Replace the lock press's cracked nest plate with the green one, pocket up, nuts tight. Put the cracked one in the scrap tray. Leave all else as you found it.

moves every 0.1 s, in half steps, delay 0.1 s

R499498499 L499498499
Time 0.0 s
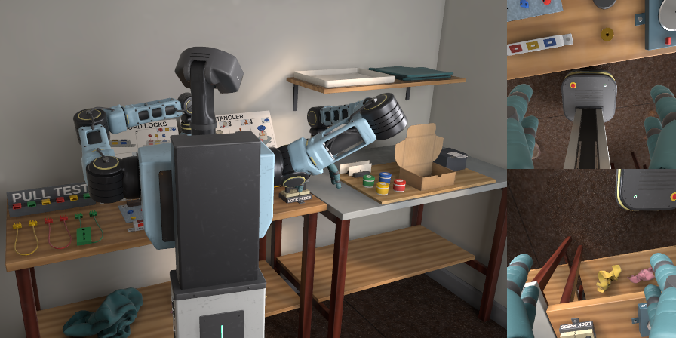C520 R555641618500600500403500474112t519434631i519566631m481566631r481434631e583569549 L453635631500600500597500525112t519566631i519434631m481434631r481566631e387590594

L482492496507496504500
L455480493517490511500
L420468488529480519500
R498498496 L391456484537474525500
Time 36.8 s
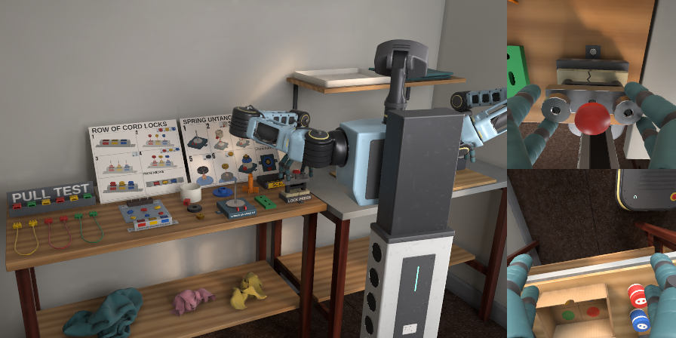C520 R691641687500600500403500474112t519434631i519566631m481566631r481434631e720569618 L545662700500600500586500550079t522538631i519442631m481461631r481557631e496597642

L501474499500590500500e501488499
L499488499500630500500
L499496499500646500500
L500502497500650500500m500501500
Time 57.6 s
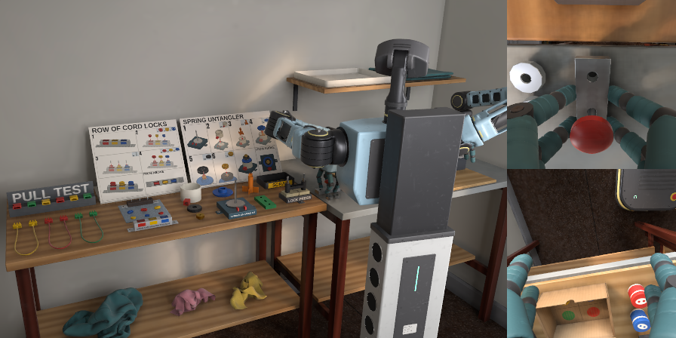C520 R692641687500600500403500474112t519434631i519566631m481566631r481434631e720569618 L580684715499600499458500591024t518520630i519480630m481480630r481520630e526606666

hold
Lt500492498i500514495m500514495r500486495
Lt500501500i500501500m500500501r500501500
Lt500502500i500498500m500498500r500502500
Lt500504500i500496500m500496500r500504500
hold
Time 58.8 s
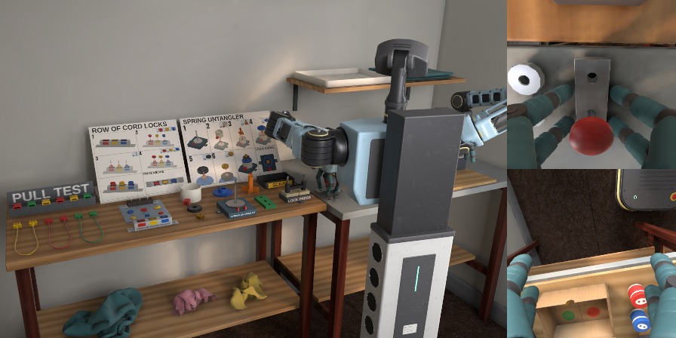C520 R692641687500600500403500474112t519434631i519566631m481566631r481434631e720569618 L580684715499600500458500591036t518526630i519474631m481474630r481526631e526606666

L500476497r500501500
L499454499m500499501
L499434499
L493412496
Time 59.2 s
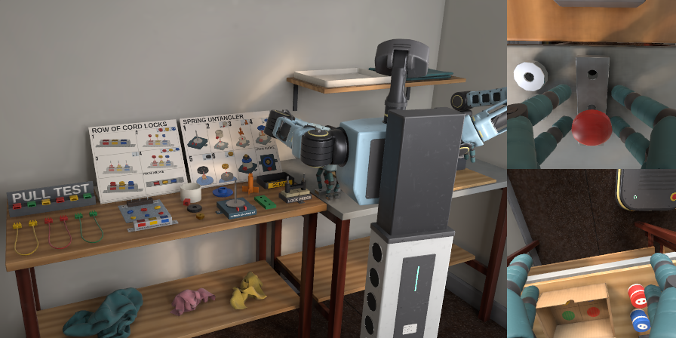C520 R692641687500600500403500474112t519434631i519566631m481566631r481434631e720569618 L580681715500600500458500591038t518527631i519472631m481473631r481527631e525604665

L481392491
L457394478
L420418465
L388452452
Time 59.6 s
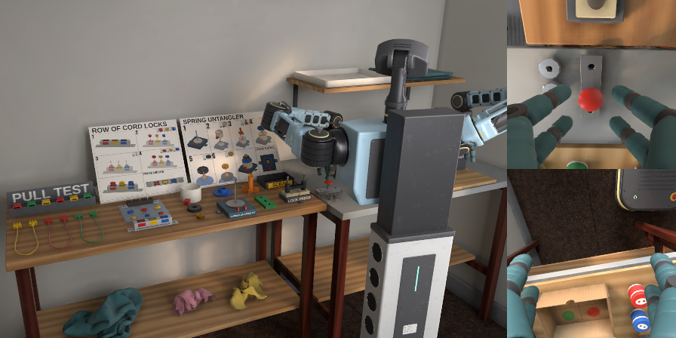C520 R692641687500600500403500474112t519434631i519566631m481566631r481434631e720569618 L577665714500600500458500591038t518527631i519472631m481472631r481527631e521597663

L371478444499502499500
L368498444
L374516444
L401542456e435514432
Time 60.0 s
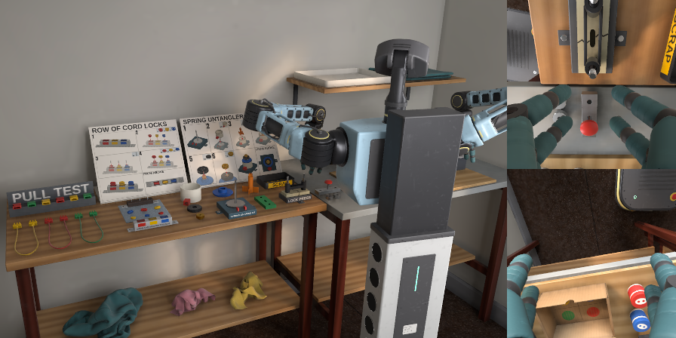C520 R691641687500600500403500474112t519434631i519566631m481566631r481434631e720569618 L558659706500600501458500591038t518527631i519472631m481472631r481527631e504594651

L438570472
L473582488
L493574496
L499550499501500501500
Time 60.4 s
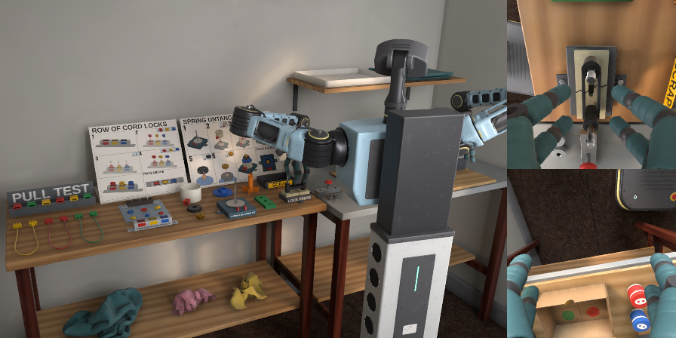C520 R691641687500600500403500474112t519434631i519566631m481566631r481434631e720569618 L545668700501600500458500591038t518527631i519472631m481472631r481527631e497598643

L500526497
hold
hold
hold
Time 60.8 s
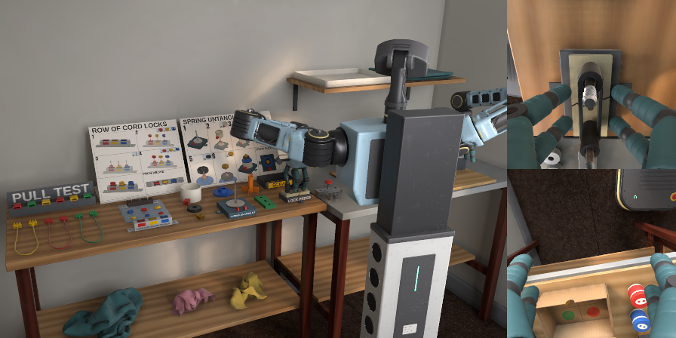C520 R691641687500600500403500474112t519434631i519566631m481566631r481434631e720569618 L545675700500600500458500591038t518527631i519472631m481472631r481527631e497600644

hold
Lt500489500i500513500m500513500r500488500
hold
Lt500488500i500512500m500513500r500488500
Lt500497499i500506498m500506498r500495498
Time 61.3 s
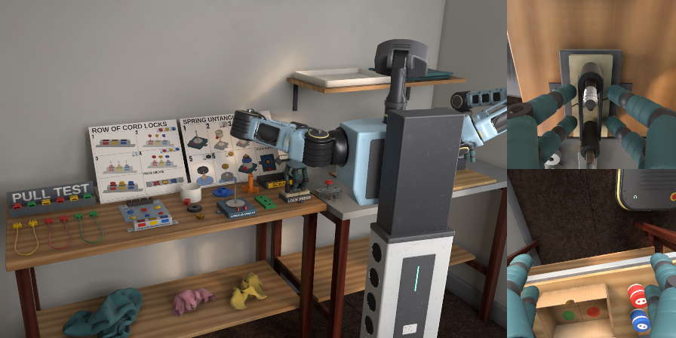C520 R691641687500600500403500474112t519434631i519566631m481566631r481434631e720569618 L545675700500600500458500591023t518519631i519480632m481480632r481520631e497600644

Lt500492496i500515493m500514493r500487494
Lt500485493i500525487m500524487r500477488
Lt500483492i500528486m500527486r500474487
Li500527486
L499488499
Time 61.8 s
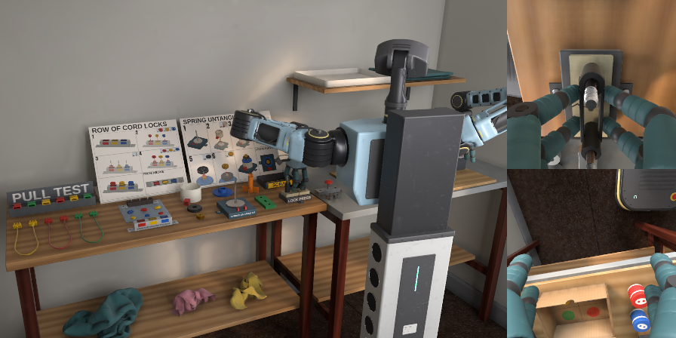C520 R691641687500600500403500474112t519434631i519566631m481566631r481434631e720569618 L545675700500600500458500591017t518517630i519483631m481484630r481517630e497600644

L499472499
L499454499
L499440499
L499432499
